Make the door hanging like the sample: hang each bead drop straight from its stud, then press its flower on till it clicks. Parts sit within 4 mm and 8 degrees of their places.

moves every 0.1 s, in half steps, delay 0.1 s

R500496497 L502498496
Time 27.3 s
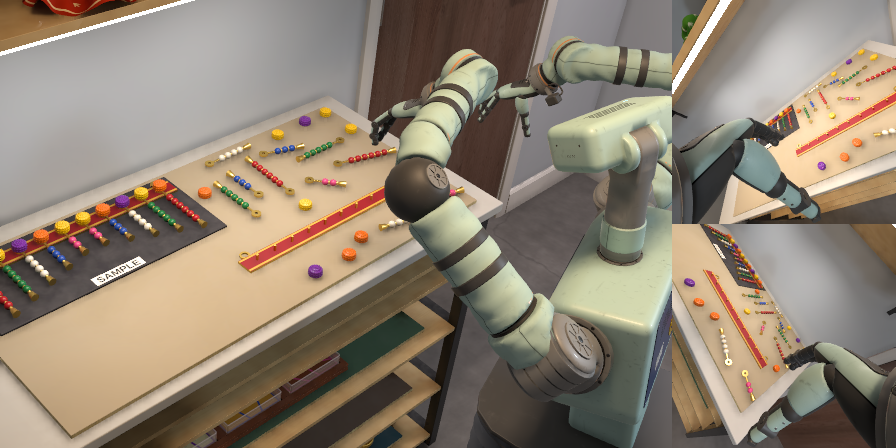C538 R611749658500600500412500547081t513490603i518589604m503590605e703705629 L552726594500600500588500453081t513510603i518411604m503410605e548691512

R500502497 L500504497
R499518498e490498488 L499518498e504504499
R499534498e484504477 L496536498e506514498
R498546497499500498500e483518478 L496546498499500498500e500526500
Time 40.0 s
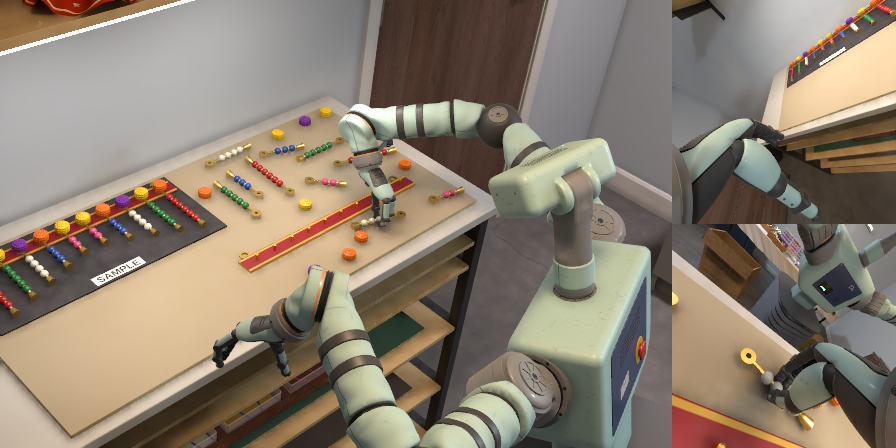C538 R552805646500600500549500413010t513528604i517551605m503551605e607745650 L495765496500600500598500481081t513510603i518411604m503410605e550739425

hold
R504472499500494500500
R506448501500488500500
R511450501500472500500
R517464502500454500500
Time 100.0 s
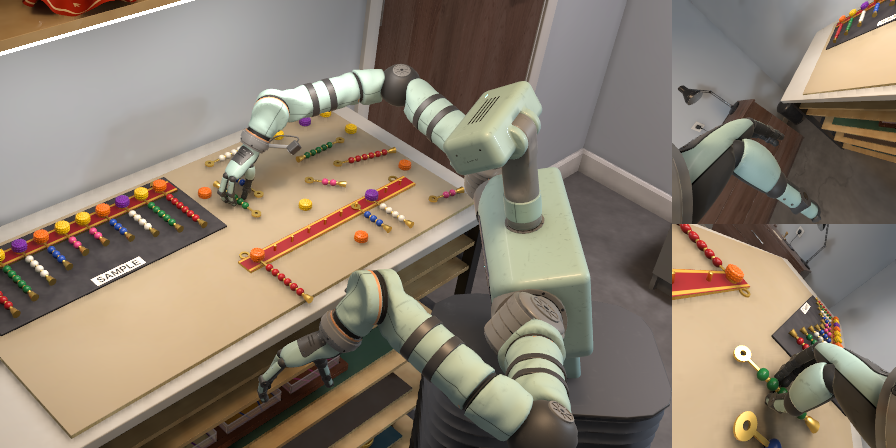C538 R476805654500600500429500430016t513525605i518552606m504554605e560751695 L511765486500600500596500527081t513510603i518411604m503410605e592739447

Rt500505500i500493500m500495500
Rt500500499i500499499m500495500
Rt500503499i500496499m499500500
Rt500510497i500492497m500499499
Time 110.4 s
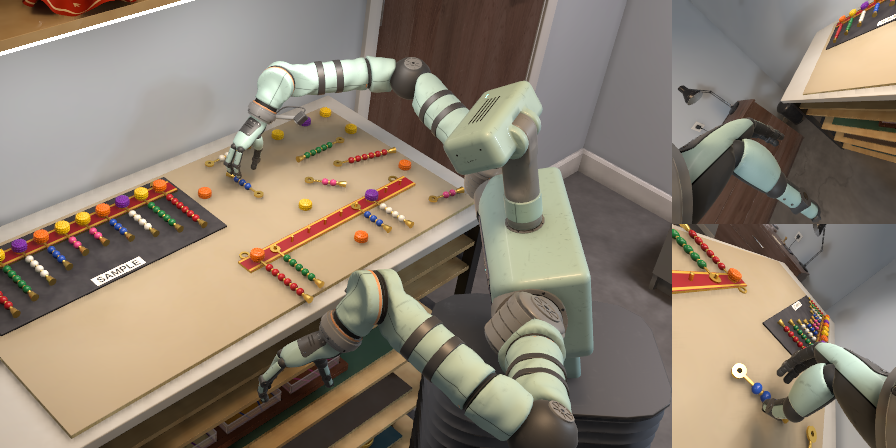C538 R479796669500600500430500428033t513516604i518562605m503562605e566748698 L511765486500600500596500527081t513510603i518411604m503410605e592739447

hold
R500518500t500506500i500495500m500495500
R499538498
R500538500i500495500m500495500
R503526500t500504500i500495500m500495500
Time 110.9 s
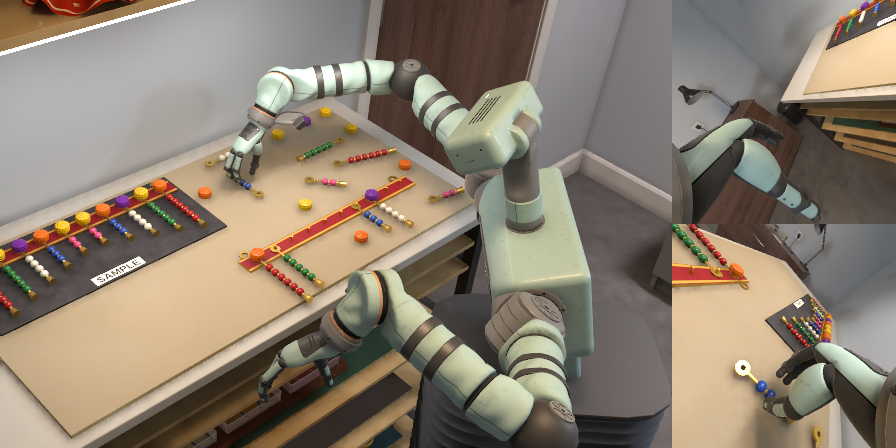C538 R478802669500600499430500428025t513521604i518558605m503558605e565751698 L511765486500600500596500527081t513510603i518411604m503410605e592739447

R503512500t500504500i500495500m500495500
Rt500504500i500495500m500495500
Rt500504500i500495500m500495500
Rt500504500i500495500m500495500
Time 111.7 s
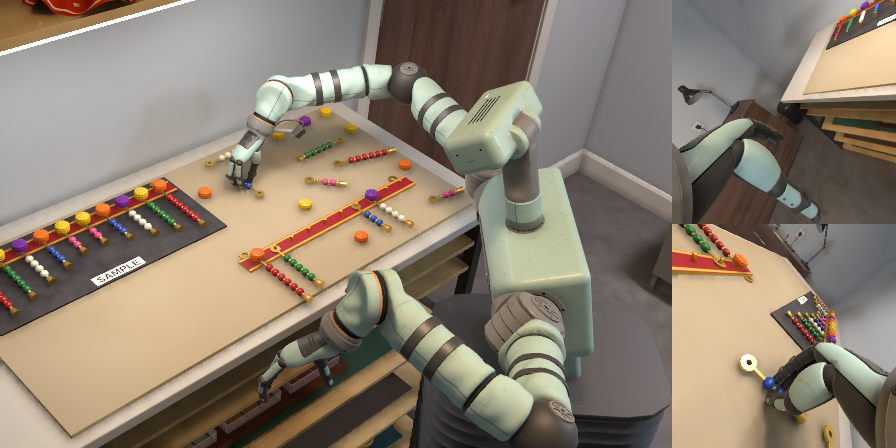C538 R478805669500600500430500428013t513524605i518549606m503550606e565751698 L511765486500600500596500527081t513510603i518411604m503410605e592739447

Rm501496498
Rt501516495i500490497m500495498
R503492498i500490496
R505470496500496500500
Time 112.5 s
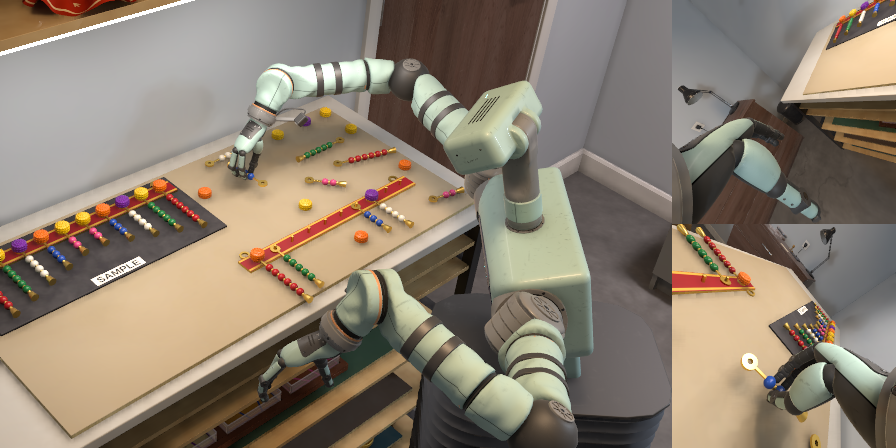C538 R481795667500600500443500418010t513527604i518550605m503551605e564748697 L511765486500600500596500527081t513510603i518411604m503410605e592739447

R535486467500434500500
R535490464500434500500e468492477
R535492464500432500500e469494474
R537492466502432499500
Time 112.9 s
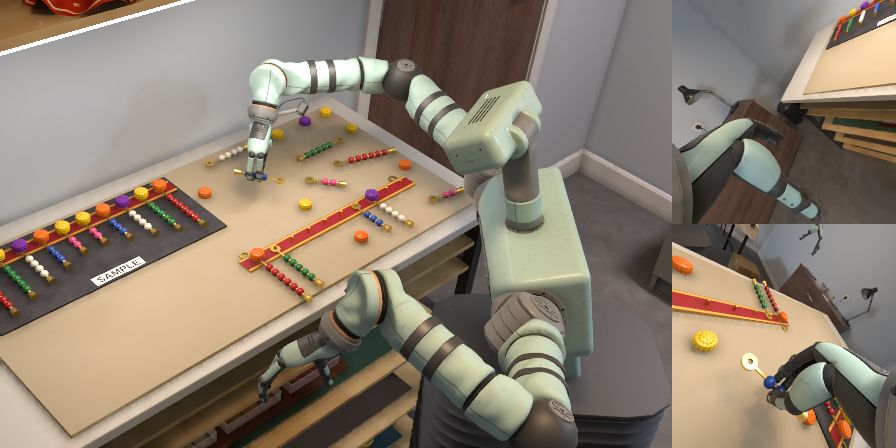C538 R488793659499600500489500401010t513527604i518550605m503551605e559747693 L511765486500600500596500527081t513510603i518411604m503410605e592739447

R537496466500434497500
R535496464499432498500
R535496464500432500500
R537496466502434499500
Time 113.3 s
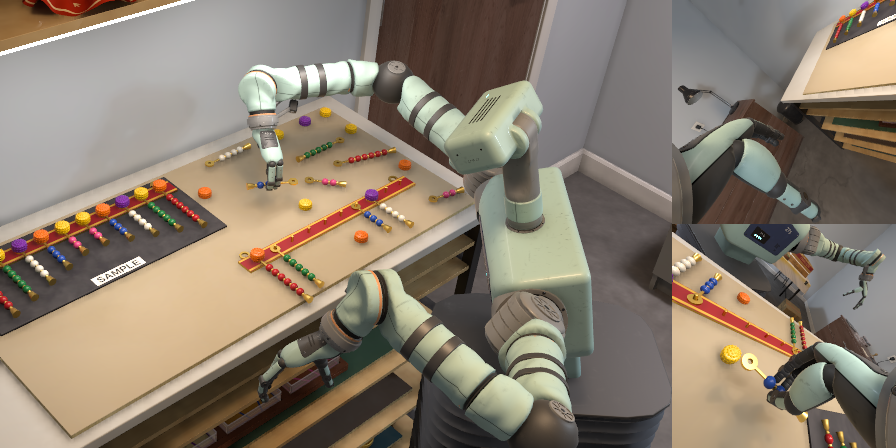C538 R496792652499600500540500408010t513527604i518550605m503551605e554746688 L511765486500600500596500527081t513510603i518411604m503410605e592738447

R538496464502434499500
R537498466500434500500
R537498466500432500500
R537498466499432498500
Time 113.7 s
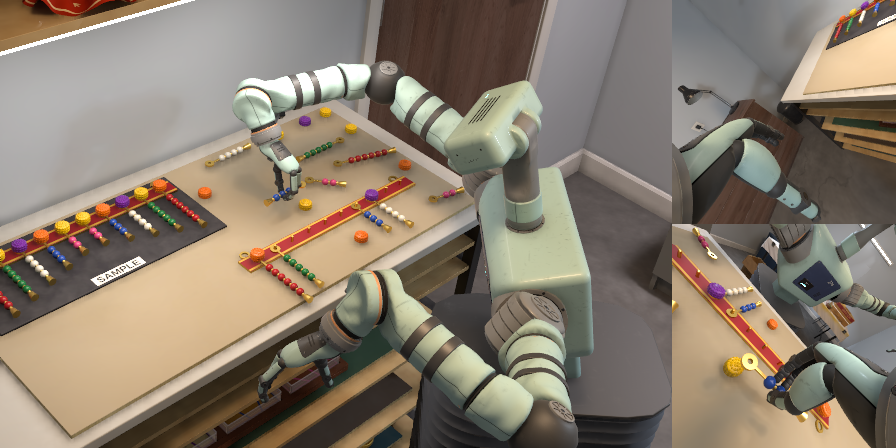C538 R503792644499600500580501440010t513527604i518550605m503551605e549743682 L511765486500600500596500527081t513510603i518411604m503410605e592738447

R537500466499434498500
R535500467500434500500
R535500467500434500500
R537500466500434500500
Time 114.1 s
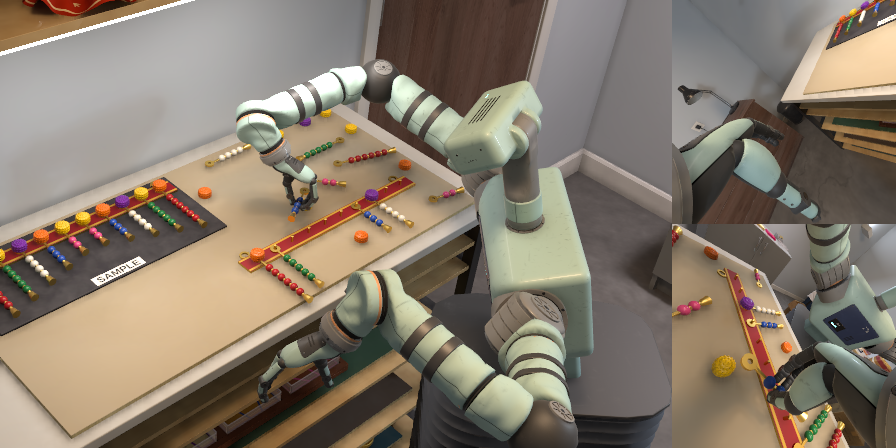C538 R510793637500600500598500481010t513527604i518550605m503551605e547740677 L511765486500600500596500527081t513510603i518411604m503410605e592738447

R537500466500434500500
R537502466500434500500
R535502467500436500500
R532502472500442500500
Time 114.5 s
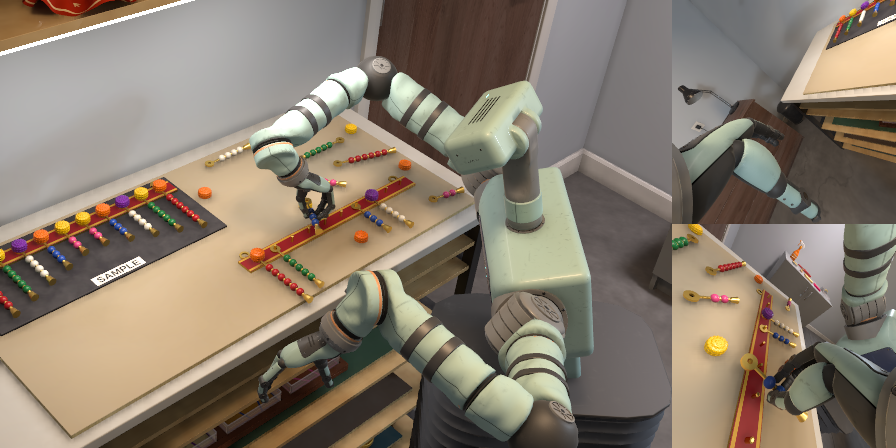C538 R518794628500600500592500538010t513527604i518550605m503551605e544733668 L511765486500600500596500527081t513510603i518411604m503410605e592738447

R528504478500450500500
R523512481499460498500
R516514488499472498500
R508510494
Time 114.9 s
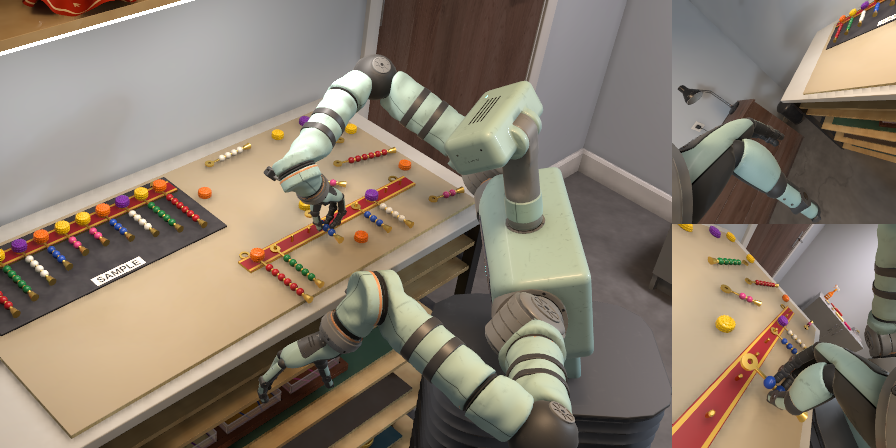C538 R524796623500600500573500568010t513527604i518550605m503551605e542731664 L511765485500600500596500527081t513510603i518411604m503410605e592738447

hold
R502498503500500500500
R502496503
R501498502
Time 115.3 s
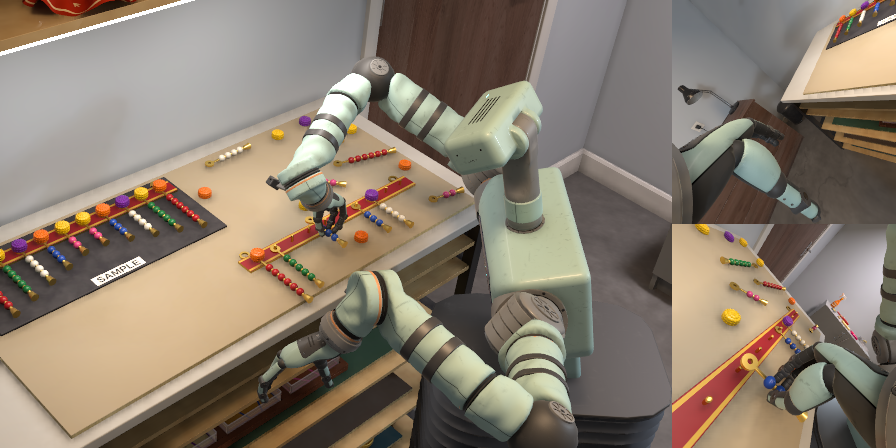C538 R524797622500600500571499571010t513527604i518550605m503551605e542731664 L511765486500600500596500527081t513510603i518411604m503410605e592738447

R500510503
R500522503498502501500
R501520502
R504510502
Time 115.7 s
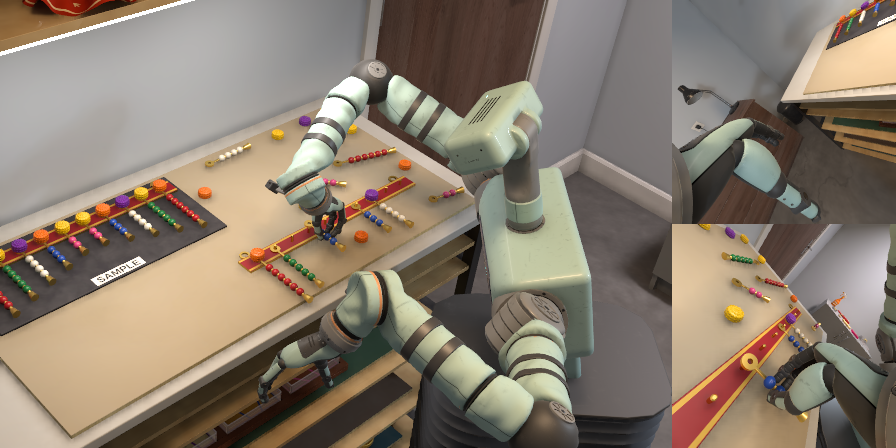C538 R523801622500600500571500570010t513527604i518550605m503551605e541734664 L511765485500600500596500527081t513510603i518411604m503410605e592738447

R505502503
R504502505
hold
R501502502
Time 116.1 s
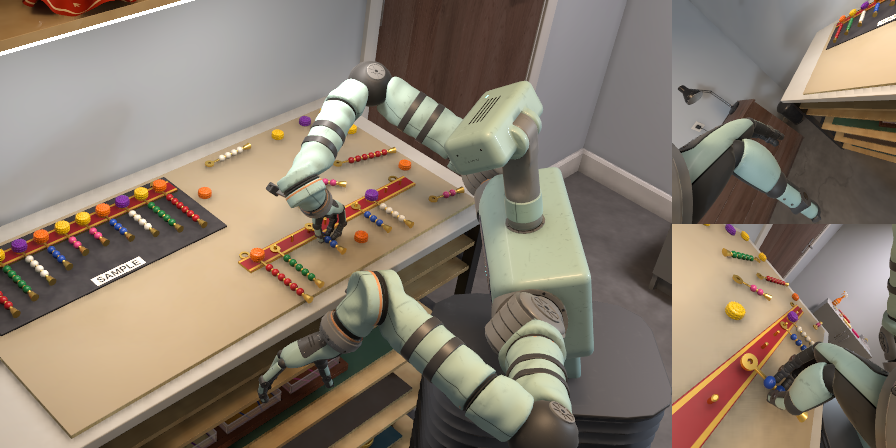C538 R524802623500600500571500570010t513527604i518550605m503551605e541735665 L511765485500600500596500527081t513510603i518411604m503410605e592738447

R501504502
R501504502
R503506500
R503508500
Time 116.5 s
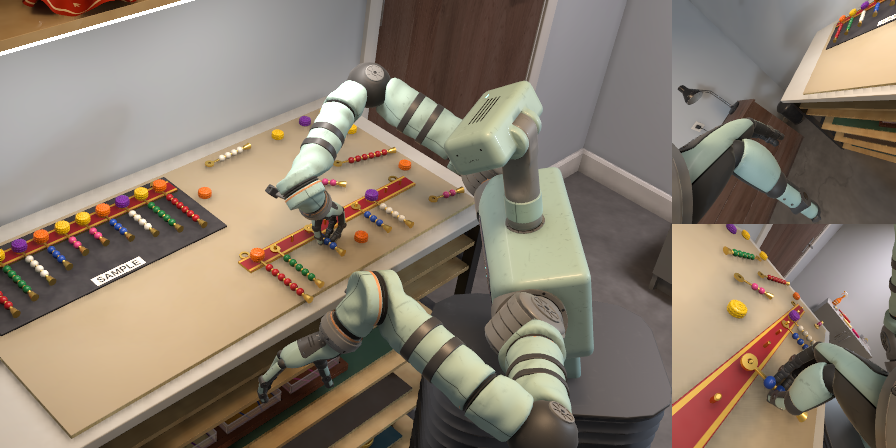C538 R524804623500600500571500570010t513527604i518550605m503551605e541736664 L511765485500600500596500527081t513510603i518411604m503410605e592738447

hold
hold
Rt502516495m501494498
hold
hold
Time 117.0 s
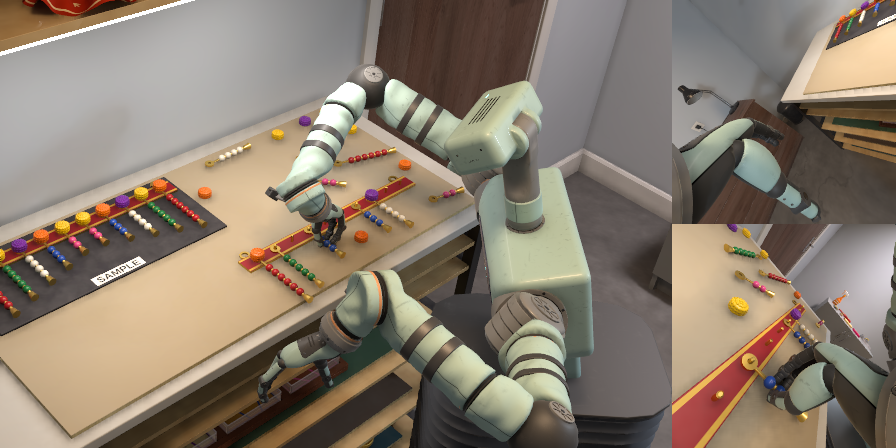C538 R524804623500600500571500570010t513527604i518550605m503551605e540736664 L511765485500600500596500527081t513510603i518411604m503410605e592738447

hold
R502498503
hold
R502498503
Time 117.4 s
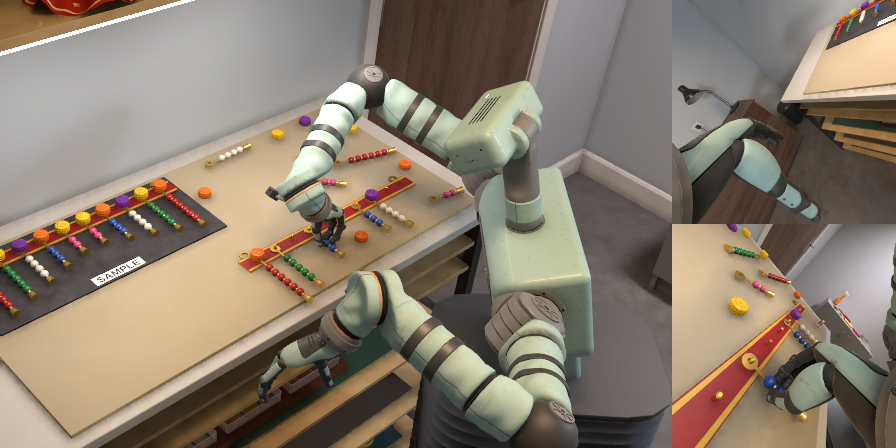C538 R524804623500600500571500570010t513527604i518550605m504550605e540736665 L511765485500600500596500527081t513510603i518411604m503410605e592738447

hold
hold
Rt501508498i499495499m500497499
R501500502t501500500i500500501m500499500
Rt500499500i500501500m500501500
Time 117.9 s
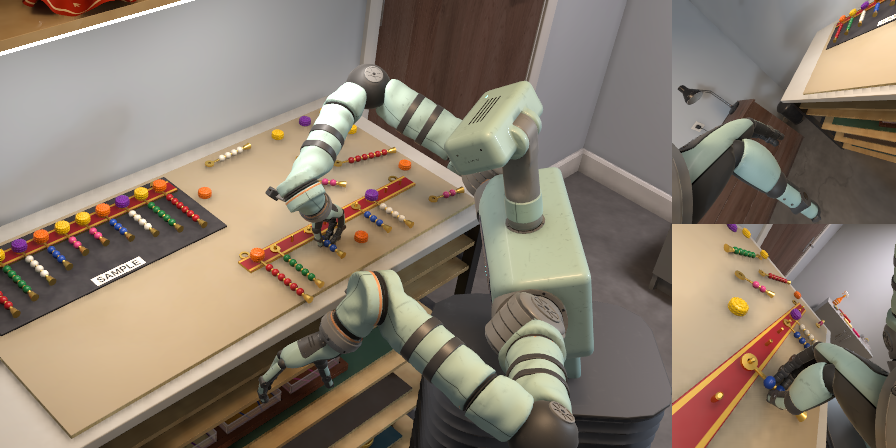C538 R524804623500600500571500570011t513527605i518550605m504551606e540736665 L511765485500600500596500527081t513510603i518411604m503410605e592738447

Rt500499500i500501500m500502500
R502496503t500498499i500502499m500503499
R502490503t500498500i500503500m500503500
R501470504500498500500t500492500i500509500m500509500
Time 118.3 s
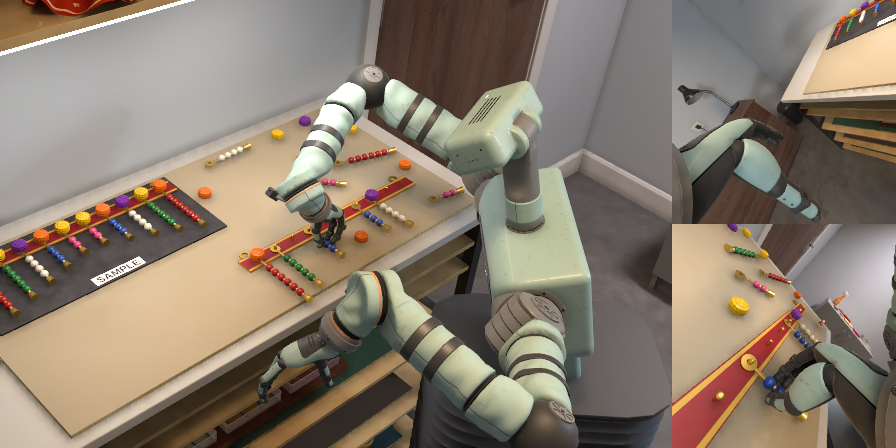C538 R524805623500600500571500570015t513525605i518552605m504553606e540736665 L511765485500600500596500527081t513510603i518411604m503410605e592738447

R496450511500494500500i500509500m500509500
R476446534500480500500
R455452562500462500500
R440464582500450500500
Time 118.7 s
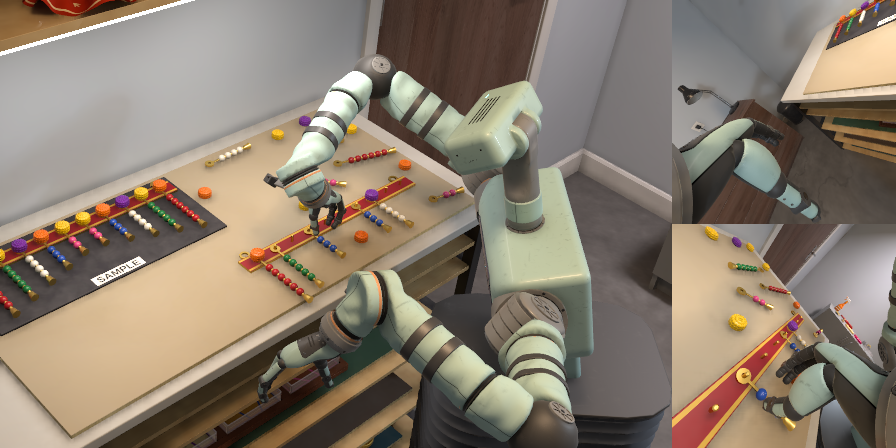C538 R520795628500600499563500578032t513517605i518561605m504562605e546726666 L511765485500600500596500527081t513510603i518411604m503410605e592738447

R431474593501444502500
R429480597501440502500i499501500
R427484597501438502500
R427490597501438502500
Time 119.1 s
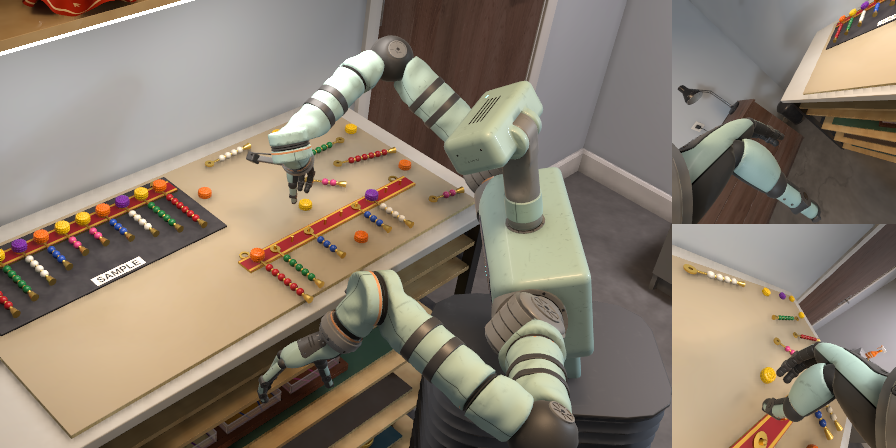C538 R504790648501600499525501597033t513517605i518562605m504563605e553721672 L511765486500600500596500527081t513510603i518411604m503410605e592738447

R428496599502438503500
R428502599502438503500
R428506599501438502500
R427510597500438503500
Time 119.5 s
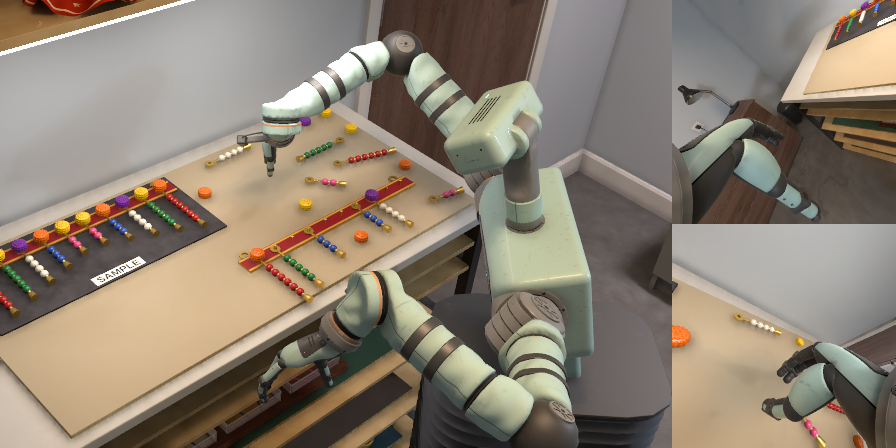C538 R488790670501600500478501598033t513517605i517562605m504563605e558726681 L511765486500600500596500527081t513510603i518411604m503410605e592738447

R428514596500440503500
R438516588501446504500
R445516575501452504500
R460516555500464503500
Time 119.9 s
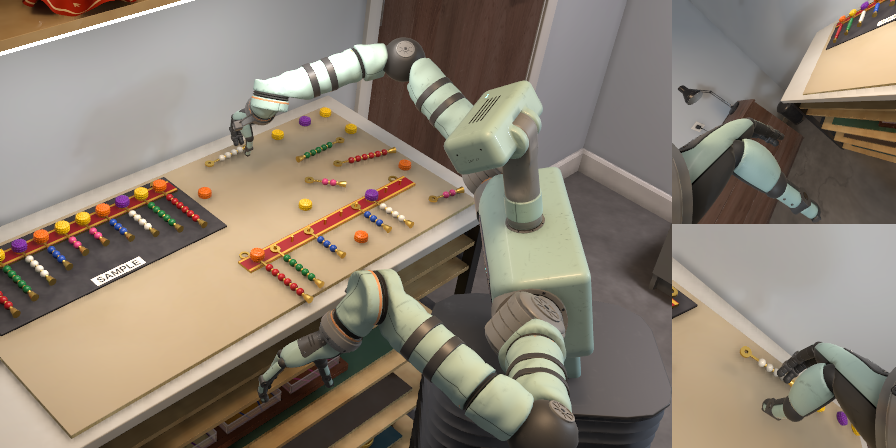C538 R473793689501600500440501580033t513517605i517562605m504563605e559734688 L511765486500600500596500527081t513510603i518411604m503410605e592739447

R474516538500476503500
R488510520502488503500
hold
hold
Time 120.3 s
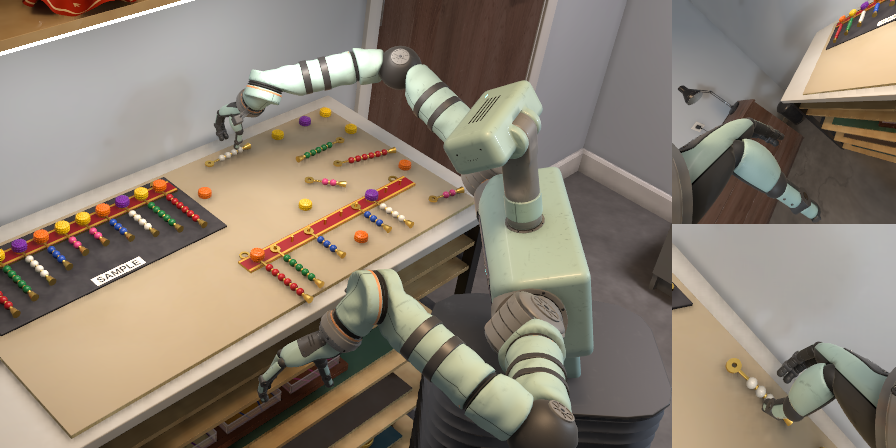C538 R467796697500600500428500570033t513517605i517562605m504563605e558737689 L511765486500600500596500527081t513510603i518411604m503410605e592739447

R502498499498500501500
hold
hold
hold
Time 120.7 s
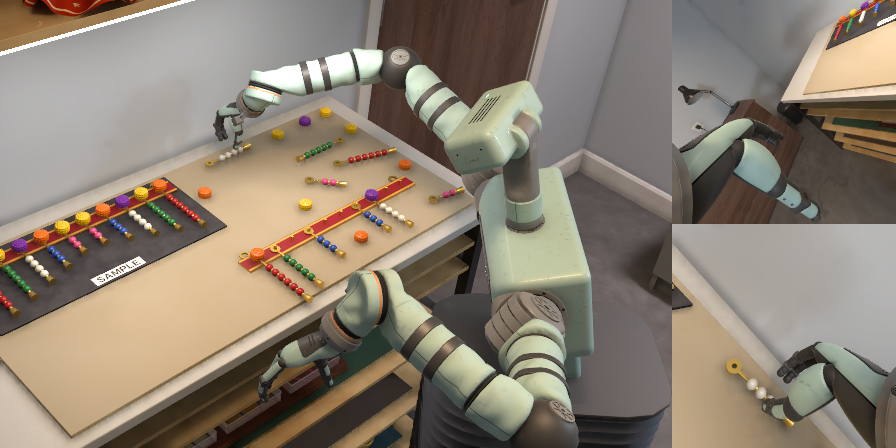C538 R467796696500600500428500570033t513517605i517562605m504563605e558738689 L511765486500600500596500527081t513510603i518411604m503410605e592738447

hold
R504496499
R503496498
hold
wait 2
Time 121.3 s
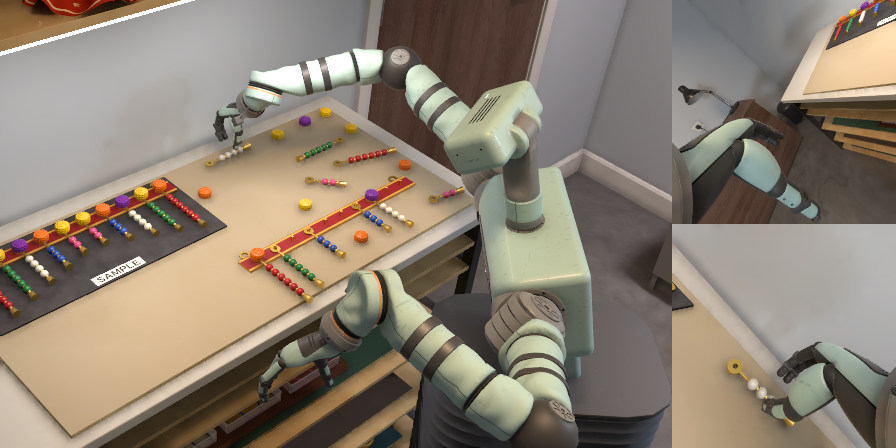C538 R467796696500600500428500570033t513517605i517562605m504563605e558737689 L511765486500600500596500527081t513510603i518411604m503410605e592738447

R503518500t500505500i500496500m500495500
R500538500500498500500
R500536500t500505500i500495500m500495500
R503526500t500504500i500495500m500495500
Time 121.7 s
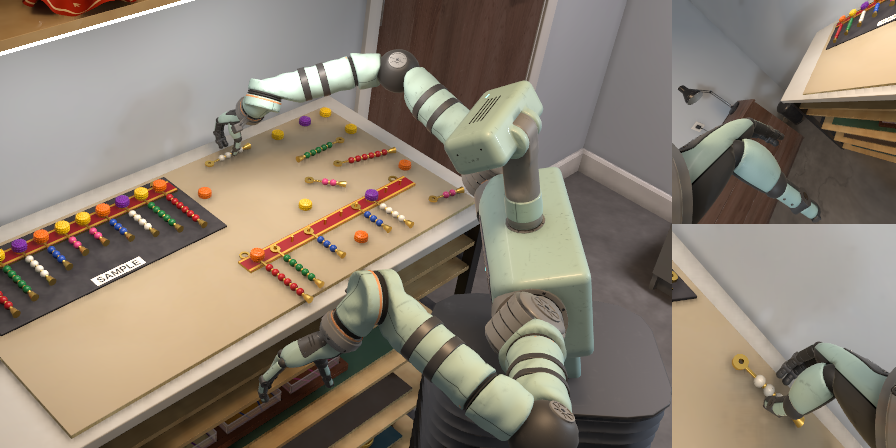C538 R467802696500600500428500569026t513521605i517559605m504559605e557739689 L511765486500600500596500527081t513510603i518411604m503410605e592738447

R504512499t500504500i500496500m500495500
Rt500504500i500495500m500495500
Rt500504500i500495500m500495500
Rt500504500i500495500m500495500
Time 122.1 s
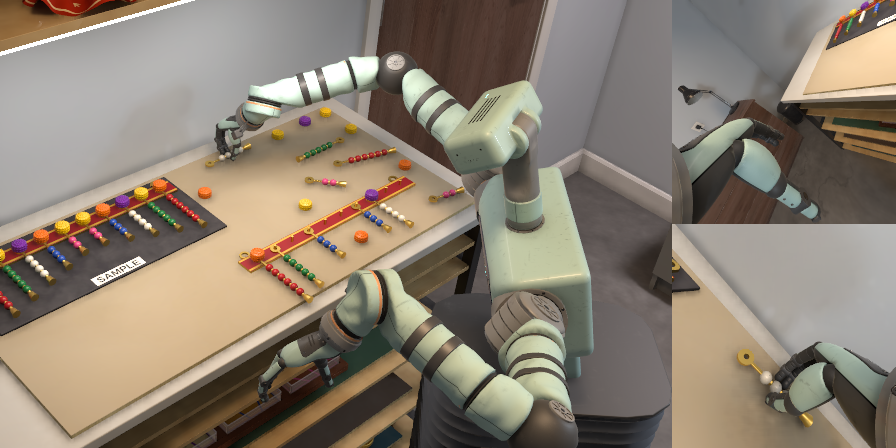C538 R467805696500600500428500569015t513525605i517553605m504552606e557741689 L511765486500600500596500527081t513510603i518411604m503410605e592738447

Ri500495500m500494500
Rt500503499i500498499m500499499
Rt500510497i500495498m500498498
R503498500t501516494i500492496m500496497
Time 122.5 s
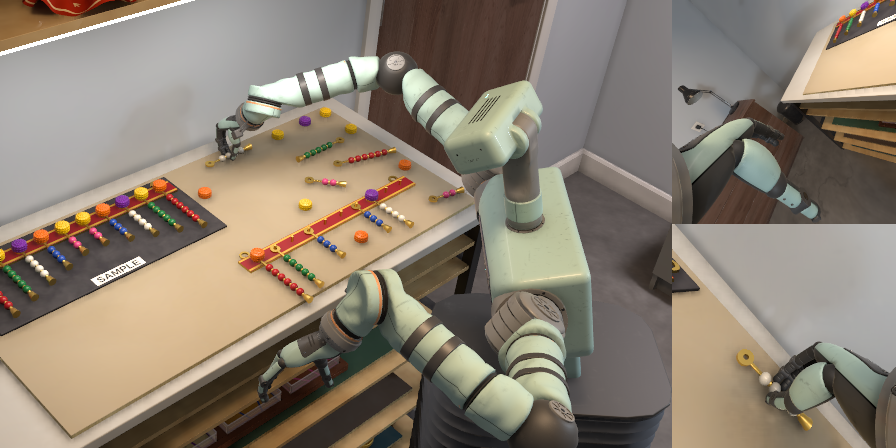C538 R467805696500600500428500569012t513526605i517551605m504551605e557741689 L511765486500600500596500527081t513510603i518411604m503410605e592738447

Rt501517494i500491497m500495498
Ri500490497m500494498
R502492499
R505468496500502500500
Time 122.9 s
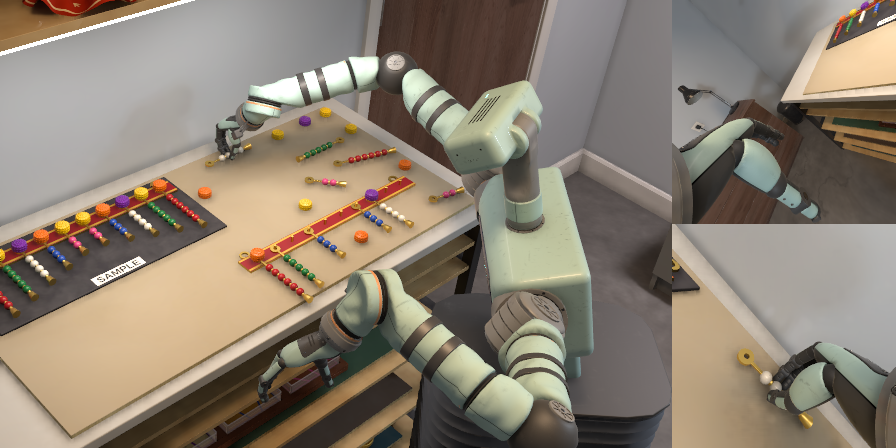C538 R467804696500600500428500569010t513528604i518551605m503551606e557741689 L511765486500600500596500527081t513510603i518411604m503410605e592738447

R510446487500508500500i499490496
R527446458500524500500
R547458427500540500500
R557472405500550500500
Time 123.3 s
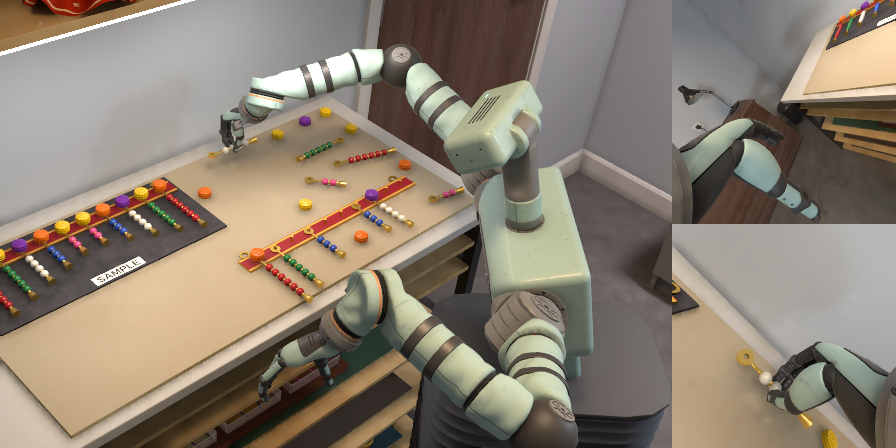C538 R473794687499600500441500580010t513528604i518550605m503551606e559734687 L511765486500600500596500527081t513510603i518411604m503410605e592738447

R564484395500558497500e476460450
R567490392500560497500e470460440
R567492392502560499500
R569494391499560498500
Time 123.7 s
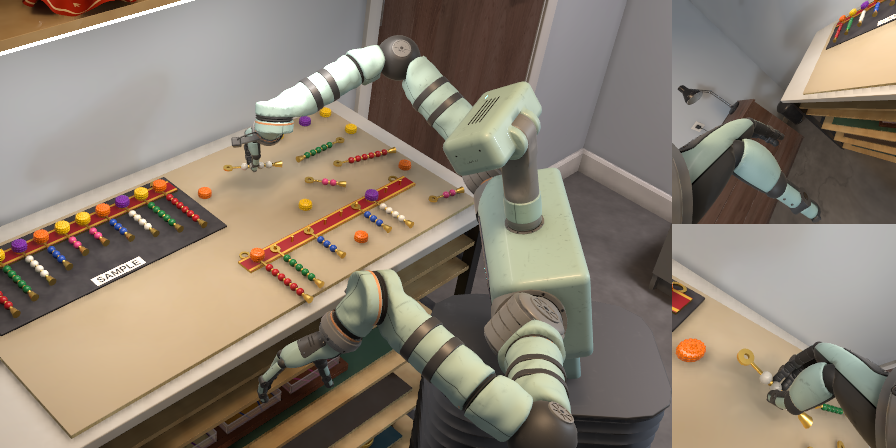C538 R486792664499600500481499598010t513528604i518550605m503551606e554725676 L511765486500600500596500527081t513510603i518411604m503410605e592739447

R569498391499560498500
R569500391500562497500
R567502392499562498500
R567504392499560498500
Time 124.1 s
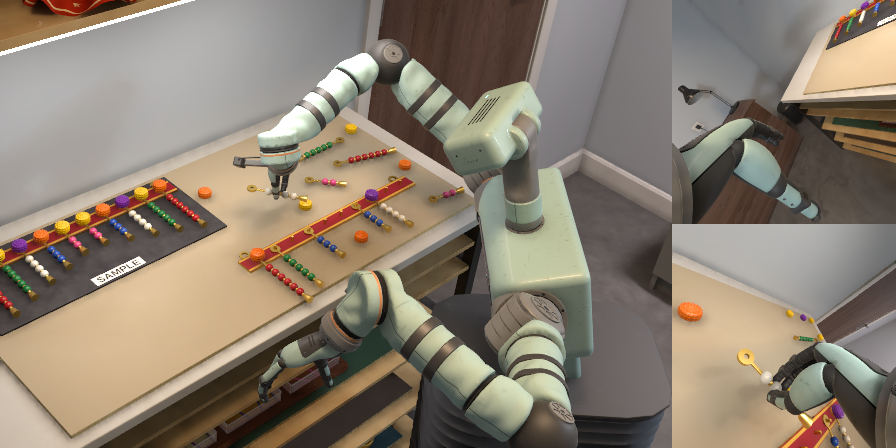C538 R501792640499600501527500596010t513528604i518550605m503551606e547723663 L511765486500600500596500527081t513510603i518411604m503410605e592739447

R567504395498558497500
R562506404498554497500
R552508418499548498500
R539514440499536498500
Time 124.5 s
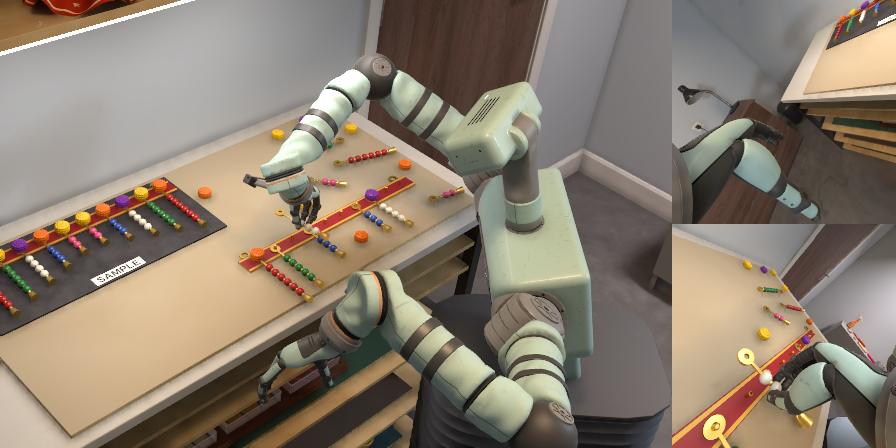C538 R514794618499600501562500578010t513528604i518550605m503551606e541727654 L511765485500600500596500527081t513510603i518411604m503410605e592739447

R526520462499522498500
R513514482499510498500
R506502495497504500500
hold
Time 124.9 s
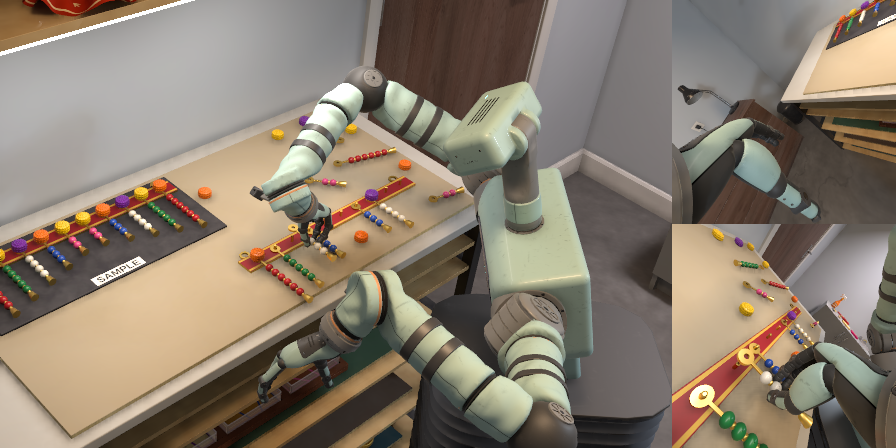C538 R517797613500600501570500571010t513528604i518550605m503551606e538731652 L511765485500600500596500527081t513510603i518411604m503410605e592739447

hold
R502498503499500498500
hold
R501506502t502515495m501493497
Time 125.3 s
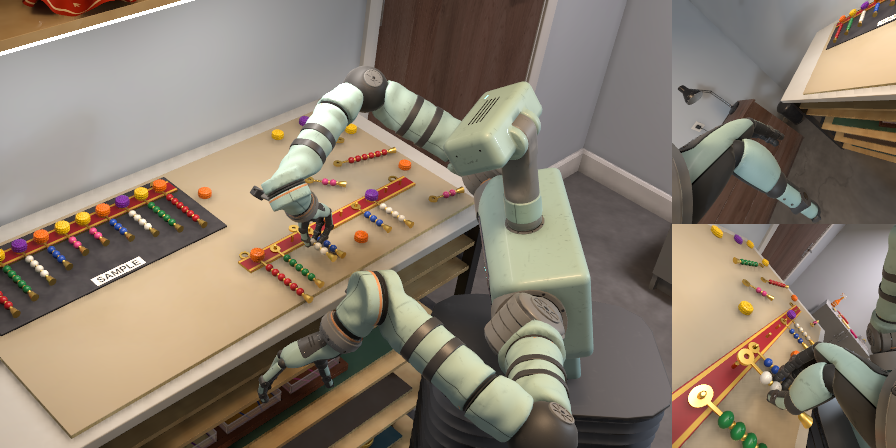C538 R517797613501600500570500571010t513528604i518550605m503551606e538731653 L511765485500600500596500527081t513510603i518411604m503410605e592739447

R497518500
R498522501
R504516502
R505506503
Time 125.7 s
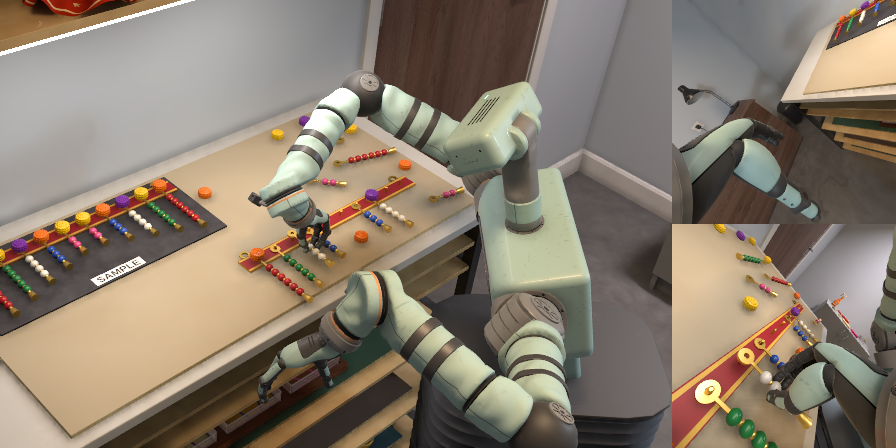C538 R516801613501600500570500571010t514527604i518550605m504550605e537734652 L511765485500600500596500527081t513510603i518411604m503410605e592739447

R505502503
R502500503
R502500503
R501502502
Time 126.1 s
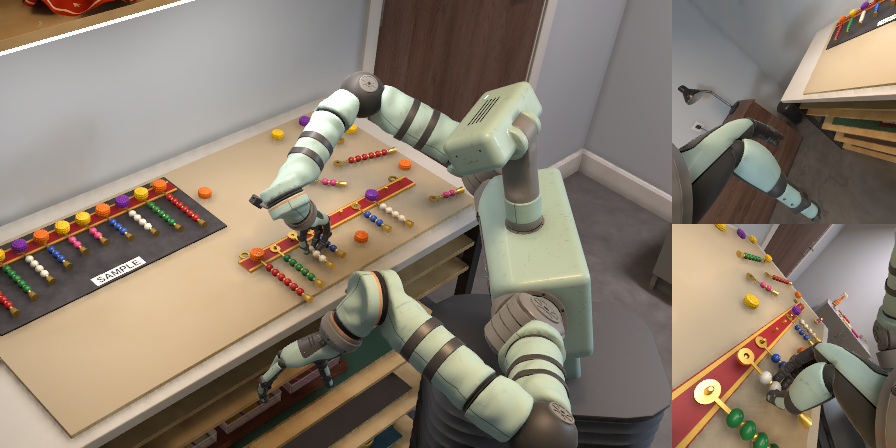C538 R517802613500600500570500571010t514527604i518550605m504550605e537735653 L511765485500600500596500527081t513510603i518411604m503410605e592739447

R501504502
R503506500
R503506500
R501504502
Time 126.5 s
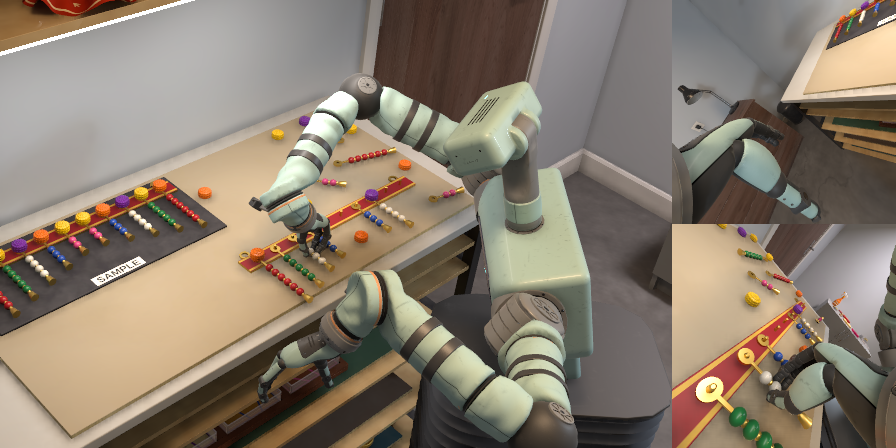C538 R517804613501600500570500571010t514527604i518550605m504550605e536735653 L511765485500600500596500527081t513510603i518411604m503410605e592739447

hold
hold
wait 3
R504496505
hold
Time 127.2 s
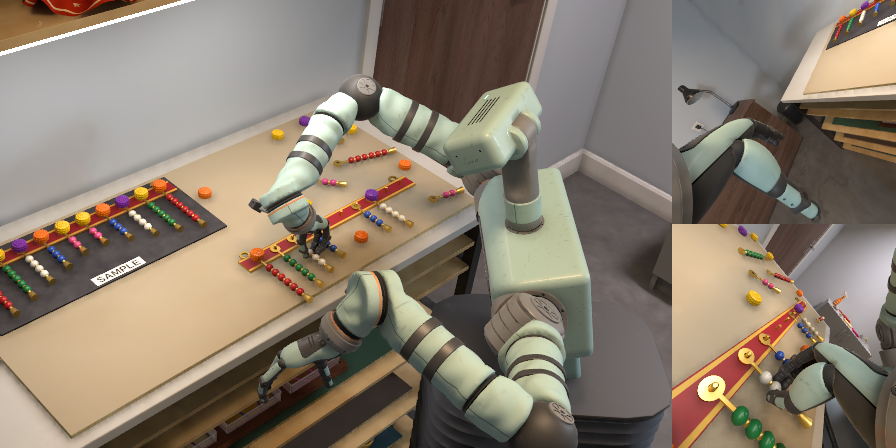C538 R517804613501600500570500571010t514527604i518550605m504550605e536736653 L511765485500600500596500527081t513510603i518411604m503410605e592739447

R502498503
hold
hold
R501498502t501512497i499493498m500495498
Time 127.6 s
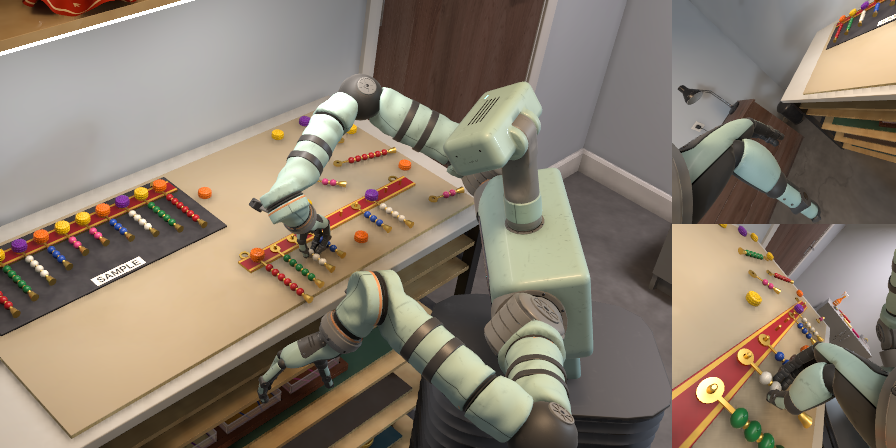C538 R517804613500600500570500571010t514527604i518550605m504550605e536736653 L511765485500600500596500527081t513510603i518411604m503410605e592739447

R501500502t500504499i500497499m500498499
Rt500499500i500501500m500501500
Ri500501500m500502500
R502496503t500499500i500502500m500502500
